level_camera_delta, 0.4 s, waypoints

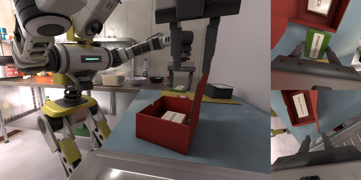R 101 11 245, 14 97 22, 85 0 -53, 39. L 205 129 594, 1 100 1, -86 0 52, 69. Base. Camera 249, 0 24 97, 100 -1 0

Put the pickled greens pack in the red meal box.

R500500500 L437518367500500500490 B500500500
